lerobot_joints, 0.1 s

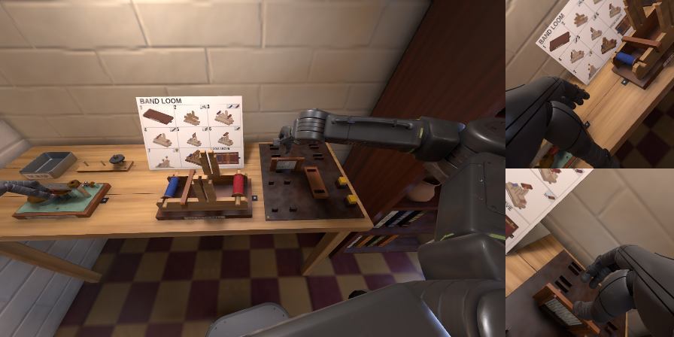R joints 100 61 -103 118 47 -67 75, 555 -243 166, 17 -4 -99, 98 -11 17, 26, tips 12 20 105, 20 58 105, 5 59 105, -9 34 56, -18 33 50. L joints 132 99 -110 122 96 -74 0, 401 380 237, 0 0 -100, -91 42 0, 81, tips 13 10 103, 18 -89 104, 3 -90 105, -11 -90 102, -24 -88 86. Torso joints 697. Base. Head -14 46. Camera 131 -19 541, 67 -17 -72, -25 -97 0
{"right_j1.pos": 100.0, "right_j2.pos": 60.8, "right_j3.pos": -102.9, "right_j4.pos": 117.9, "right_j5.pos": 47.0, "right_j6.pos": -67.0, "right_j7.pos": 74.7, "right_grip.pos": 32, "right_thumb_x.pos": 12.5, "right_thumb_y.pos": 20.0, "right_thumb_z.pos": 104.5, "right_index_x.pos": 20.2, "right_index_y.pos": 58.1, "right_index_z.pos": 105.3, "right_middle_x.pos": 4.9, "right_middle_y.pos": 58.7, "right_middle_z.pos": 105.0, "right_ring_x.pos": -8.7, "right_ring_y.pos": 34.0, "right_ring_z.pos": 55.6, "right_little_x.pos": -17.9, "right_little_y.pos": 32.6, "right_little_z.pos": 50.2, "left_j1.pos": 131.9, "left_j2.pos": 99.5, "left_j3.pos": -110.3, "left_j4.pos": 121.6, "left_j5.pos": 96.1, "left_j6.pos": -74.4, "left_j7.pos": -0.4, "left_grip.pos": 100, "left_thumb_x.pos": 12.6, "left_thumb_y.pos": 10.4, "left_thumb_z.pos": 103.3, "left_index_x.pos": 17.7, "left_index_y.pos": -89.1, "left_index_z.pos": 104.2, "left_middle_x.pos": 3.3, "left_middle_y.pos": -89.5, "left_middle_z.pos": 105.2, "left_ring_x.pos": -10.5, "left_ring_y.pos": -90.1, "left_ring_z.pos": 102.1, "left_little_x.pos": -23.7, "left_little_y.pos": -87.9, "left_little_z.pos": 85.7, "t1.pos": 697.5, "forward.pos": 0.0, "left.pos": 0.0, "turn_left.pos": 0.0, "pan.pos": -14.3, "tilt.pos": 45.8}

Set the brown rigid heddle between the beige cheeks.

{"right_j1.pos": 96.6, "right_j2.pos": 62.2, "right_j3.pos": -105.9, "right_j4.pos": 114.8, "right_j5.pos": 40.5, "right_j6.pos": -64.5, "right_j7.pos": 80.7, "right_grip.pos": 32, "right_thumb_x.pos": 12.3, "right_thumb_y.pos": 20.1, "right_thumb_z.pos": 104.5, "right_index_x.pos": 20.3, "right_index_y.pos": 58.1, "right_index_z.pos": 105.3, "right_middle_x.pos": 4.8, "right_middle_y.pos": 58.7, "right_middle_z.pos": 105.0, "right_ring_x.pos": -8.7, "right_ring_y.pos": 34.0, "right_ring_z.pos": 55.9, "right_little_x.pos": -17.2, "right_little_y.pos": 32.7, "right_little_z.pos": 50.5, "left_j1.pos": 131.9, "left_j2.pos": 99.5, "left_j3.pos": -110.3, "left_j4.pos": 121.6, "left_j5.pos": 96.1, "left_j6.pos": -74.4, "left_j7.pos": -0.4, "left_grip.pos": 100, "left_thumb_x.pos": 12.6, "left_thumb_y.pos": 10.4, "left_thumb_z.pos": 103.3, "left_index_x.pos": 17.7, "left_index_y.pos": -89.1, "left_index_z.pos": 104.2, "left_middle_x.pos": 3.3, "left_middle_y.pos": -89.5, "left_middle_z.pos": 105.2, "left_ring_x.pos": -10.5, "left_ring_y.pos": -90.1, "left_ring_z.pos": 102.1, "left_little_x.pos": -23.7, "left_little_y.pos": -87.9, "left_little_z.pos": 85.7, "t1.pos": 697.4, "forward.pos": 0.0, "left.pos": -0.1, "turn_left.pos": 0.0, "pan.pos": -14.2, "tilt.pos": 45.8}
